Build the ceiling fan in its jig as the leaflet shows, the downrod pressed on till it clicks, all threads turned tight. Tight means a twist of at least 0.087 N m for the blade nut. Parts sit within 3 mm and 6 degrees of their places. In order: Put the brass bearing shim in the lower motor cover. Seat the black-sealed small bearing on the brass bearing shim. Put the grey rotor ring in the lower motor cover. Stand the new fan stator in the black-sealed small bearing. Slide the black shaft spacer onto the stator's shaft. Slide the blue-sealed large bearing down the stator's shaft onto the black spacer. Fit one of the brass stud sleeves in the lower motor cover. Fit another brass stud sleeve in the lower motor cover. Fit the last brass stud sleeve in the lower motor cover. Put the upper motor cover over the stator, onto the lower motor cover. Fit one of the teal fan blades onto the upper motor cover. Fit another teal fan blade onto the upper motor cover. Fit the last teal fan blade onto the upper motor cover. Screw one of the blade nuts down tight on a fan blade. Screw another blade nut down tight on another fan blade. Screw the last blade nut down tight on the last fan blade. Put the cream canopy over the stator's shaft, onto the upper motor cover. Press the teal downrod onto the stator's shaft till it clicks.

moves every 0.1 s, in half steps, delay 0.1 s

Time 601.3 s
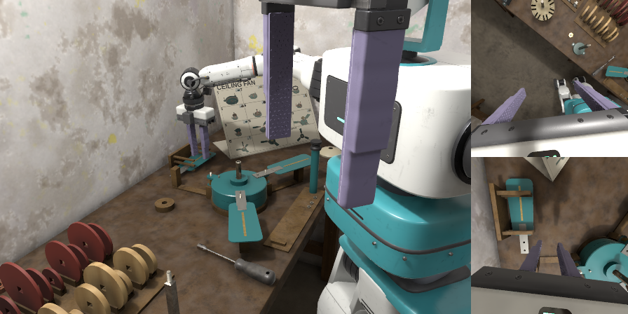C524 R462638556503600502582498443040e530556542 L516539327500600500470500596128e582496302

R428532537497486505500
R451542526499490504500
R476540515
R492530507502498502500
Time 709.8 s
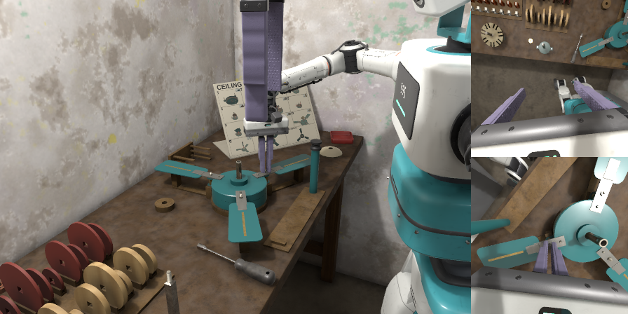C524 R521639526500600500400500508009e591558551 L510539374500600500522500597128e555496319

R500500498500616500500
R500500498498598500500
R500500498498564500500
R500500498500536500500
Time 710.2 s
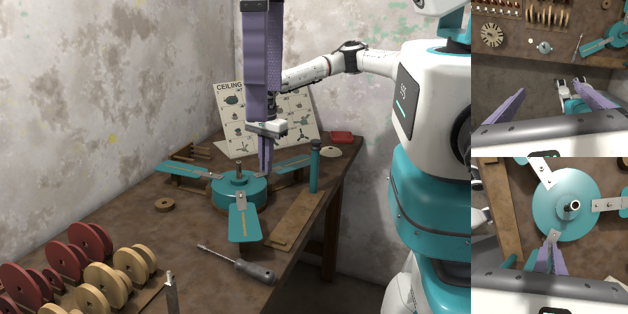C524 R522640526500600500435500576009e591558551 L510539374500600500522500597128e555496319

hold
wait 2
R500500498500500500510
R500500498500500500507
hold
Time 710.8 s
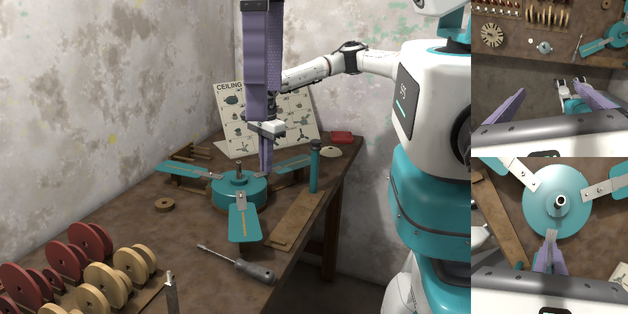C524 R522640526500600500444500583009e591558551 L510539374500600500522500597128e555496319

hold
hold
hold
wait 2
R500500502500472500500
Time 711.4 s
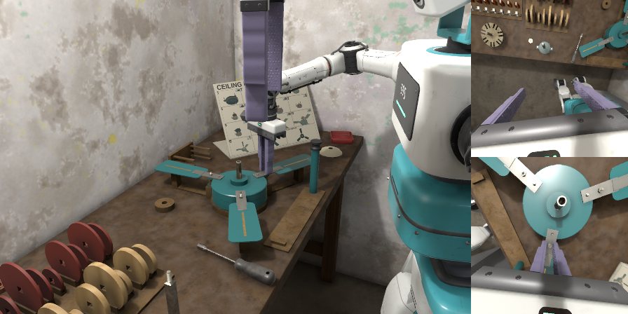C524 R522640525500600500443500582016e591558551 L510539374500600500522500598128e555496319

R500500502500426500500
R500500500500396500500e498496500
R500500500500386500500
R498500500500384500500
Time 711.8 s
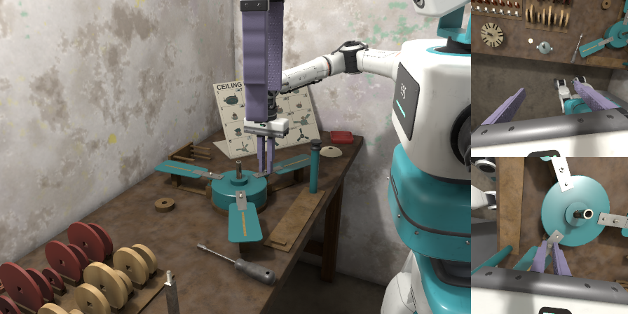C524 R522639525500600500403500526016e591558551 L510539374500600500522500597128e555496319

R500500502500384500500
R500500500500384500500e498494500
R500500500500384500500
R500498500500384500500
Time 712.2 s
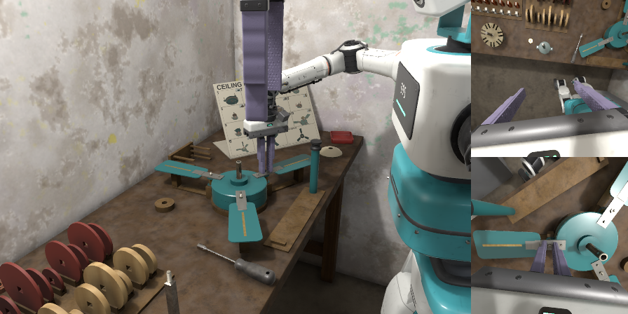C524 R521639525500600500419500441016e590557551 L510539374500600500522500597128e555495318

R500500500500384500500
R500500500500384500500
R500500500500386500500e498496500
R500500500500386500500
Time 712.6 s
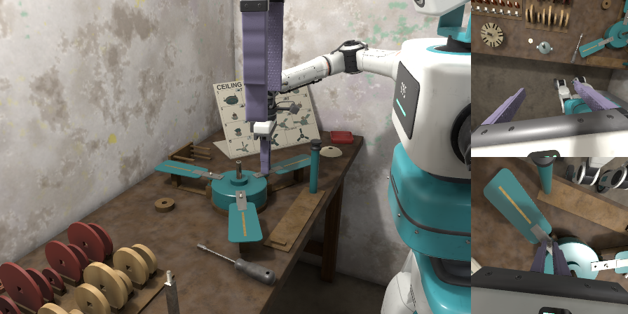C524 R522639525500600500495500400016e590557551 L510539374500600500522500597128e555495318

R500500500500384500500
R500500500500384500500
R500500500500384500500e498496500
R500500500500384500500
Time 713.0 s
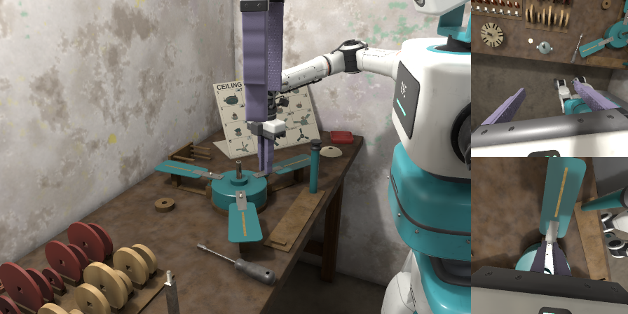C524 R522639525500600500575500433016e590557551 L510539374500600500522500597128e555495318

R500500500500384500500
R500500500500386500500
R500500500500386500500
R500500500500384500500e496496499
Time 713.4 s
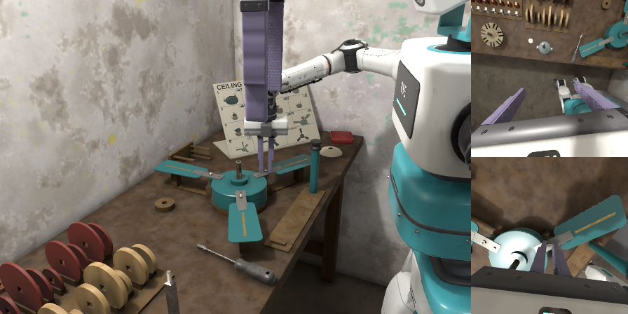C524 R521639525500600500599500516016e590557551 L510539374500600500522500598128e555495318

R502500500500384500500
R500500500500390500500
R500500500500402500500
R500500500500430500484
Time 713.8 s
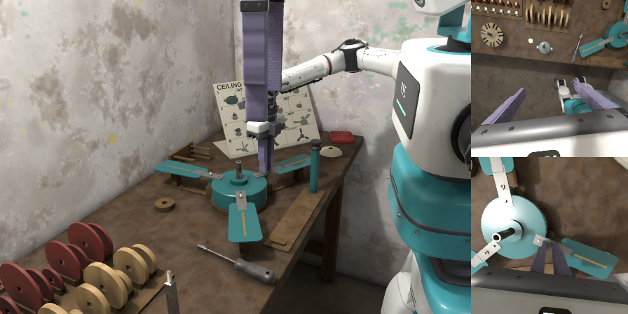C524 R522639525500600500555500584016e591556551 L510539374500600500522500597128e555495318

R500500500500468500500
hold
hold
R500500500500528500500e494494499
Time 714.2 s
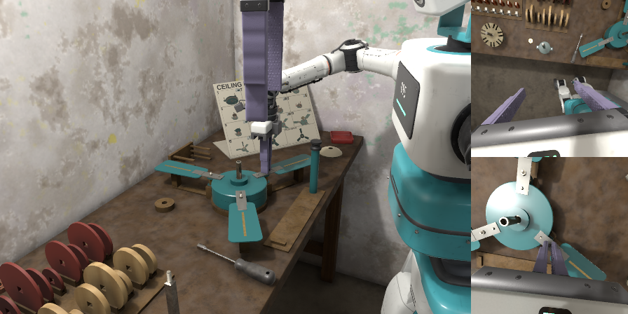C524 R522640525500600500542500591009e591557551 L510539374500600500522500597128e555495318

R500500500500574500500
R500500500500604500500
R500500500500614500500
R500500502500616500500
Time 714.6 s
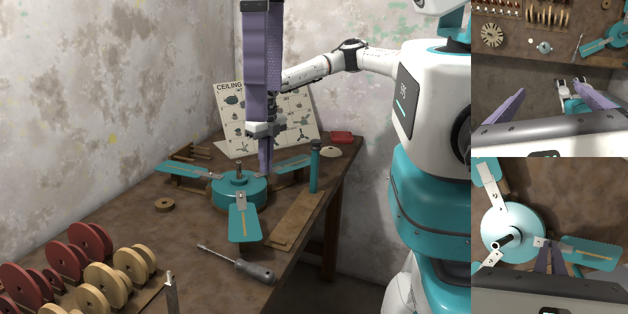C524 R522640525500600500591500541009e590556551 L510539374500600500522500597128e555496319

R500500502500616500500e496498499
R500500502500616500500
R502500502500616500500
R502500500500616500500
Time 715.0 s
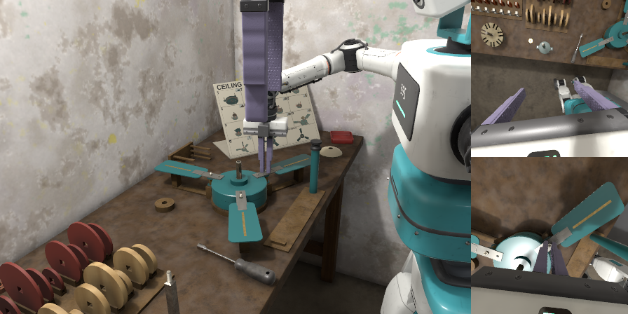C524 R521640525500600500589500455009e590557551 L510539374500600500522500597128e555496319

R502500500500616500500e498498500
R502500500500616500500
R502500500500614500500
R502500500500614500500
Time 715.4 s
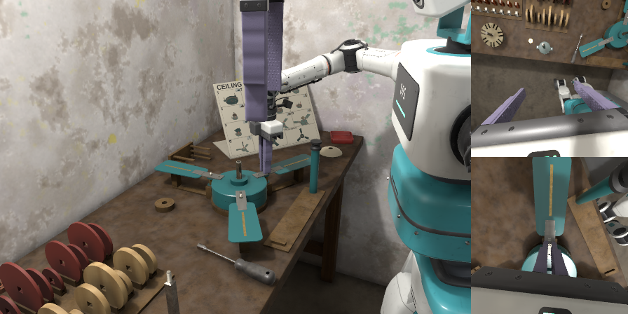C524 R521640525500600500511500401009e590557551 L510539374500600500522500597128e555496319

R502500500500616500500e498498500
R502500498498616500500
R502500498498616500500
R502500498500616500500
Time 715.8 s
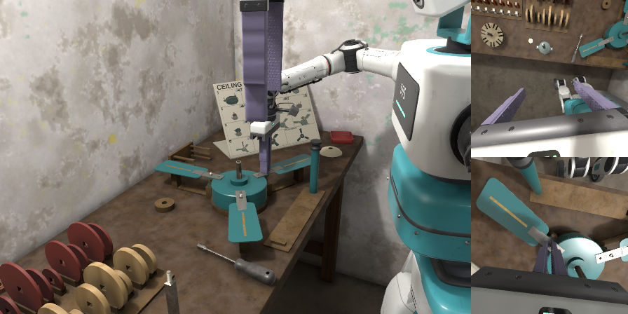C524 R521640526499600500437500422009e591557551 L510539374500600500522500597128e555496319

R502500498500614500500
R502500498498614500500e498498500
R502500498498616500500
R500500498498616500500
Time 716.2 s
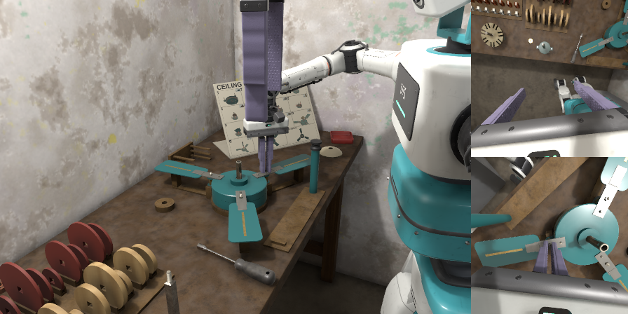C524 R521640526500600500400500499009e591557551 L510539374500600500522500597128e555496319

R500500498498616500500
R500500498498608500500e498498500
R500500498500592500500
R500500498500564500500
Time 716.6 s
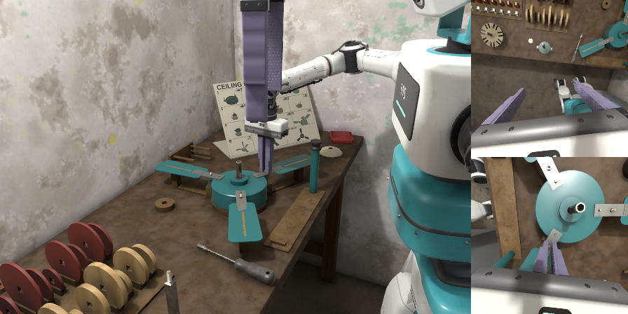C524 R522640526500600500431500572009e591557551 L510539374500600500522500597128e555496319

R500500498500530500500
hold
hold
R498500498498498500510
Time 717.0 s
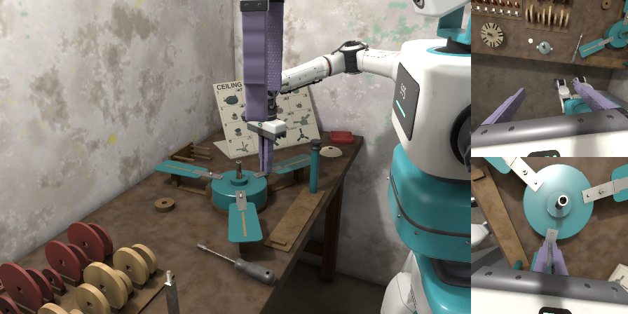C524 R522640526500600501441499581009e591558551 L510539374500600500522500597128e555496319

R498500498498498500507
hold
hold
hold
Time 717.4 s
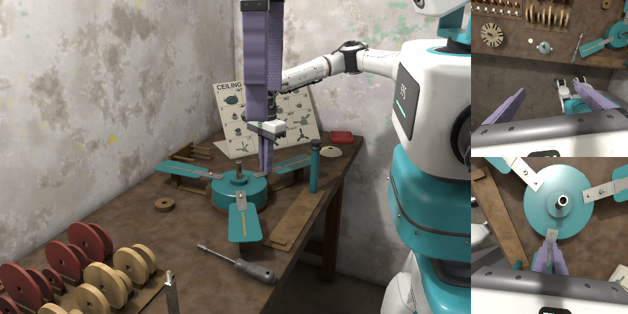C524 R521640525500600500441500580016e590558551 L510539374500600500522500597128e555496319

R500500500500500500500
R502500500500492500500
R502500500500450500500
R500500502500406500500
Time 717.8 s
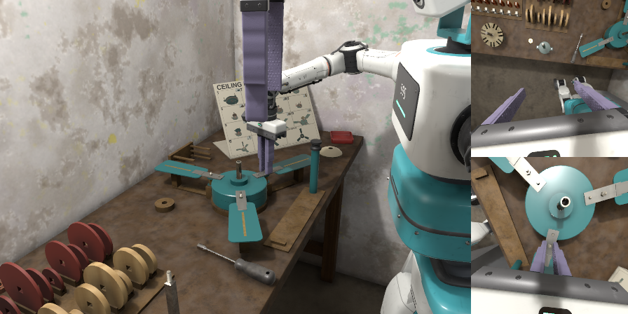C524 R522640525500600500428500569016e591558551 L510539374500600500522500597128e555496319

R500500502500388500500
R500500500500386500500e496494499
R500500500502386500500
R498500500500384502500
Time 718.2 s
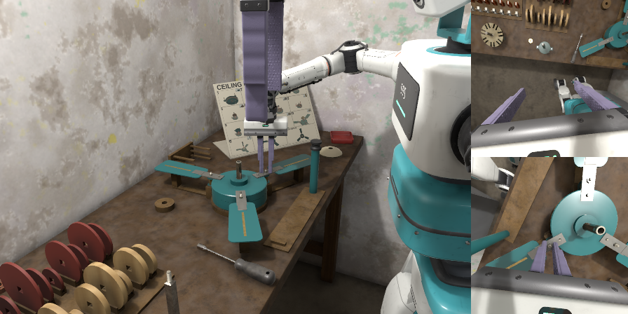C524 R522640525500600500401500490016e590557551 L510539374500600500522500597128e555496319

R500500500500384500500
R500500500500384500500
R500500500500384500500e498496500
R500500500500384500500
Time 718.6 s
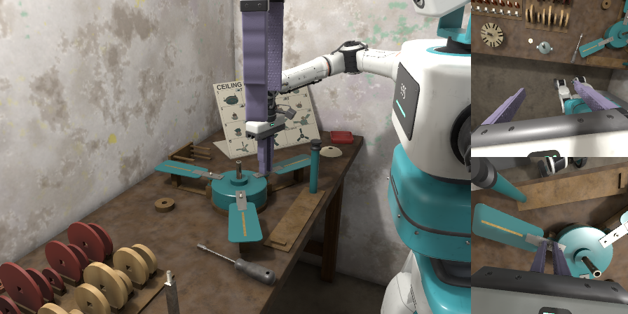C524 R522640525500600500446500416016e590557551 L510539374500600500522500597128e555496319

R500500500500384500500
R500500500500386500500
R500500500500386500500e498496500
R500500500500384500500
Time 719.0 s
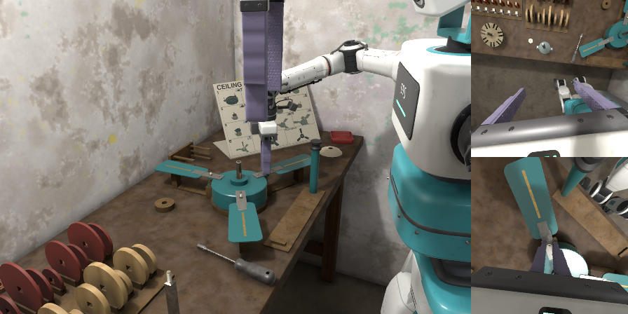C524 R522640525500600500531500405016e590557551 L510539374500600500522500597128e555496319

R500498500500384500500
R500500500500384500500
R500500500500384500500e498496500
R500500500500384500500
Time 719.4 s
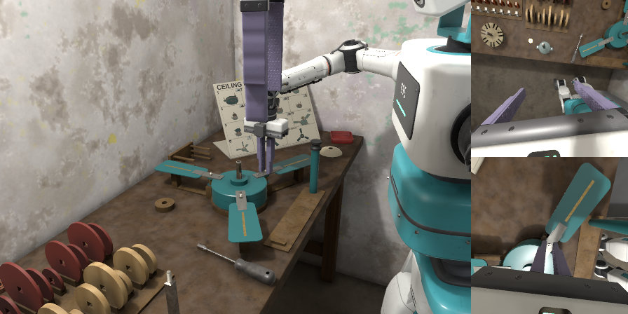C524 R522640525500600500593500464016e590557551 L510539374500600500522500597128e555495319

R500500500500386500500
R500500500500386500500
R500500500500384500500e496496499
R500500500500386500500
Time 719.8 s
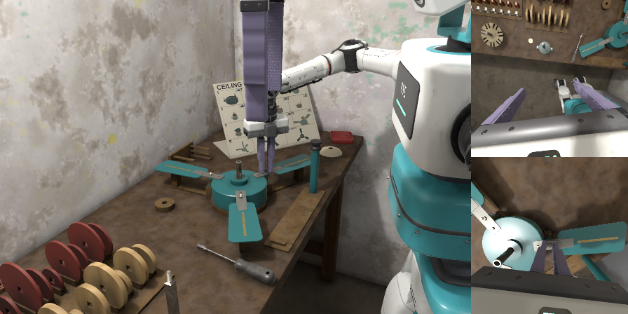C524 R522640525500600500587500550016e590556551 L510539374500600500522500598128e555496318

R500500500500396500500
R500500500500412500484
R500500500500448500500
hold
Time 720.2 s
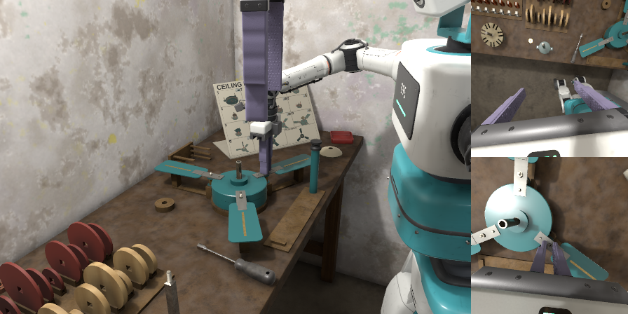C524 R521640525500600500540500592016e591556551 L510539374500600500522500597128e555496319

hold
hold
hold
R500500500500508500500
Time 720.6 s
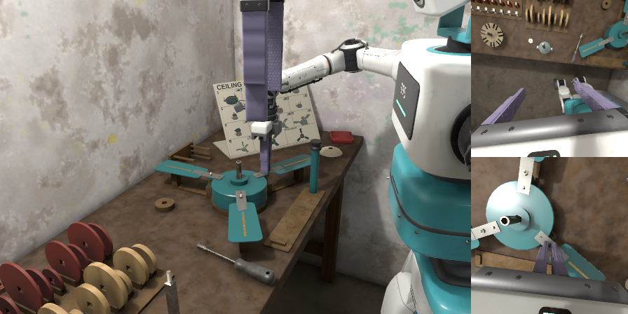C524 R522640525500600500540500592009e591556551 L510539374500600500522500597128e555496319

R500500500500550500500
R500500500500592500500e496498499
R500500500500610500500
R500500500500616500500
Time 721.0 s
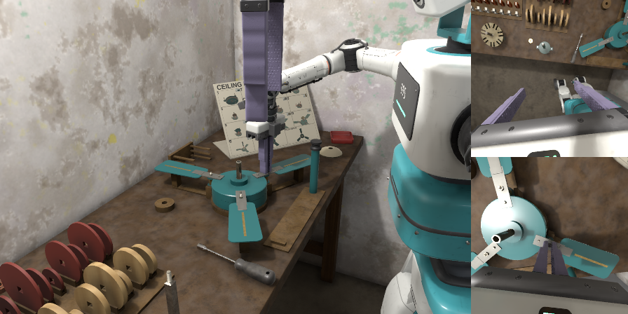C524 R522640525500600500584500554009e590556551 L510539374500600500522500598128e555496319

R500500500500616500500
R500500500498616500500e498498500
R500500500498616500500
R500500500500616500500
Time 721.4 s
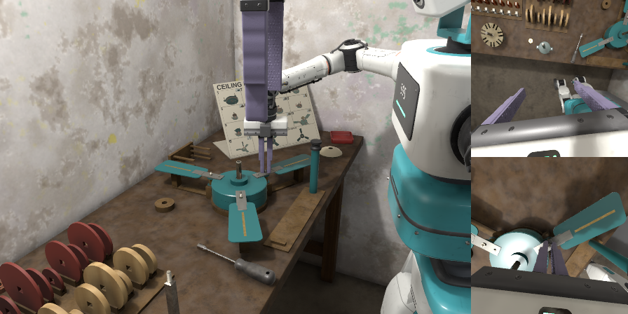C524 R521640525500600500595500468009e590556551 L510539374500600500522500597128e555496319

R502500500500614500500
R502500500500614500500e498498500
R502500500500616500500
R502500500500616500500
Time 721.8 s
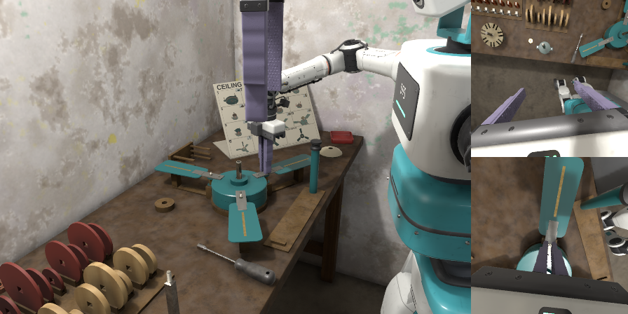C524 R521640525500600500535500406009e590557551 L510539374500600500522500597128e555496319

R502500500500616500500
R502502500500616500500
R502502500500616500500e496496499
R502502498500616500500
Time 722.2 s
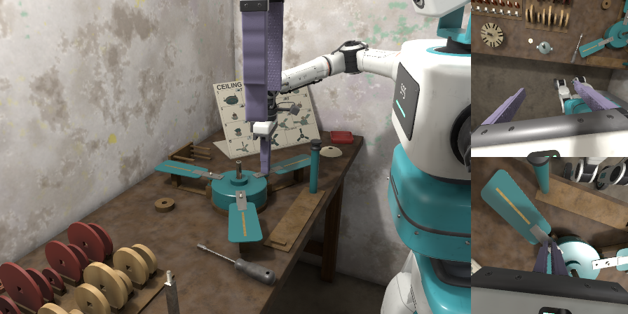C524 R521640525499600500440500420009e591557551 L510539374500600500522500598128e555496319

R502502498498614500500
R502502498498614500500
R502502498498616498500
R500502498498616498500e496498499
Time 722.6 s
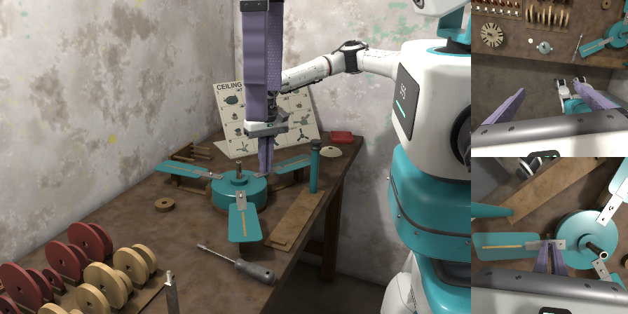C524 R521640526500600500401500485009e591558551 L510539374500600500522500597128e555496319

R500502498500616500500
R500502498500614500500
R500502498498602500500
R500502498498586500500
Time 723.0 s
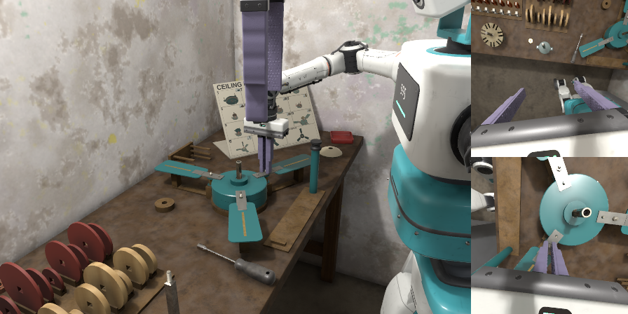C524 R522640525500600500423500564009e591558551 L510539374500600500522500597128e555496319

R500502498500550500500
R500502498500516500500
hold
hold
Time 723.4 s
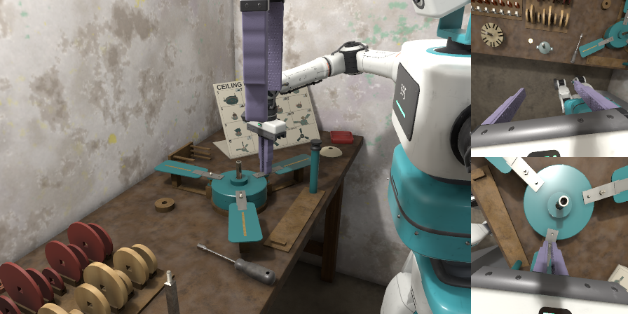C524 R522640525500600501440499580009e591558551 L510539374500600500522500597128e555496319

R500502498498500500510
R500502498498500500507
R500502498500498500500
hold
R500498502500472500500
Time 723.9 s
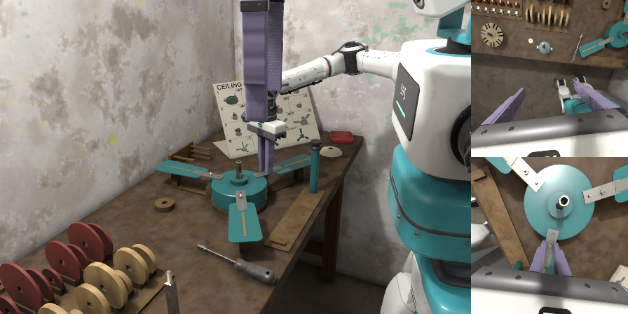C524 R522640525500600500440500580016e591558551 L510539374500600500522500597128e555496319

R500498502500426500500e496492499
R500500500500396500500
R498500500500386500500
R500500500500384500500
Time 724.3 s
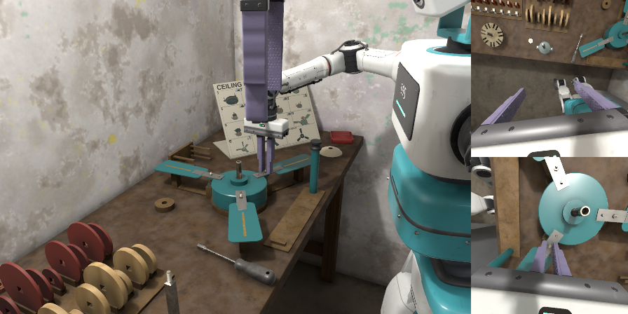C524 R522640525500600500406500533016e590558551 L510539374500600500522500597128e555496319

R500500500500384500500
R500500500500384500500e498496500
R500500500500384500500
R500500500500384500500
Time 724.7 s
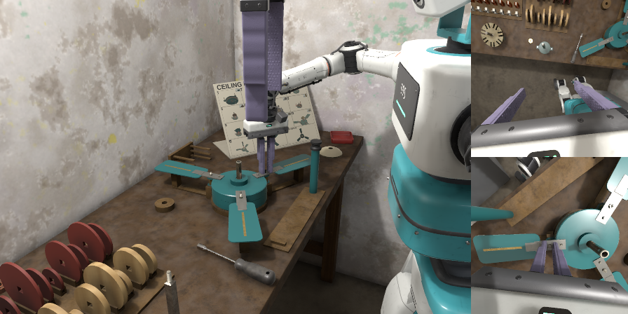C524 R522640525500600500415500447016e590557551 L510539374500600500522500597128e555496319

R500500500500384500500
R500500500500386500500e498496500
R500500500500386500500
R500500500500384502500
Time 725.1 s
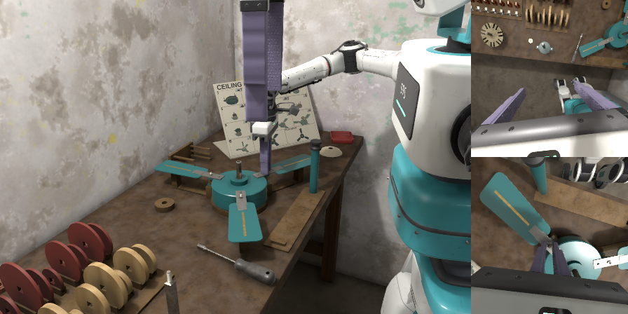C524 R522640525500600500487500401016e590557551 L510539374500600500522500597128e555496319

R500500500500384500500
R500500500500384500500e496496499
R500500500500384500500
R500498500500384500500
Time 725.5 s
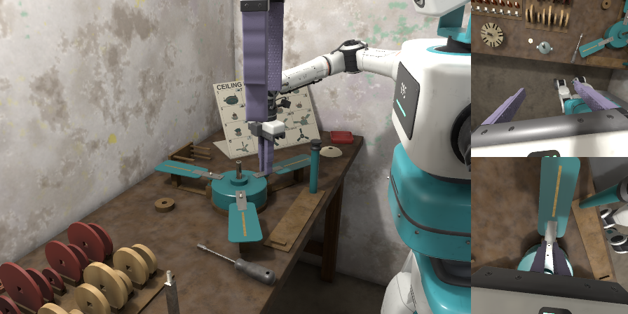C524 R522640525500600500570500428016e590557551 L510539374500600500522500598128e555496319

R500500500500386500500
R500502500500386500500
R500500500500384500500e496496499
R500500500500384500500
